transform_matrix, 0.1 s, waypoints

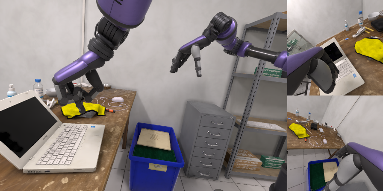R 660 67 333, 0 0 -100, 100 0 0, 168, tips 26 -19 216, 37 182 218, 7 183 219, -22 184 213, -49 181 180. L 727 717 136, 0 -17 -99, -56 -82 14, 0, tips 37 -77 140, 30 -82 217, 10 -77 130, -17 -70 116, -39 -68 104. Camera 172 932 350, 68 -70 -22, -69 -71 13
right matrix: 0.000 1.000 0.001 0.660 1.000 0.000 -0.001 0.067 -0.001 0.001 -1.000 0.333; gripper: 0.168; thumb: 0.026 -0.019 0.216; index: 0.037 0.182 0.218; middle: 0.007 0.183 0.219; ring: -0.022 0.184 0.213; little: -0.049 0.181 0.180
left matrix: 0.831 -0.556 0.003 0.727 -0.548 -0.820 -0.169 0.717 0.096 0.139 -0.986 0.136; gripper: 0.000; thumb: 0.037 -0.077 0.140; index: 0.030 -0.082 0.217; middle: 0.010 -0.077 0.130; ring: -0.017 -0.070 0.116; little: -0.039 -0.068 0.104

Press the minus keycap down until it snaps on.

right matrix: 0.000 1.000 0.001 0.659 1.000 0.000 -0.001 0.068 -0.001 0.001 -1.000 0.333
left matrix: 0.831 -0.556 0.002 0.726 -0.547 -0.820 -0.168 0.718 0.095 0.139 -0.986 0.135; thumb: 0.037 -0.078 0.140; index: 0.030 -0.084 0.218; little: -0.039 -0.068 0.105
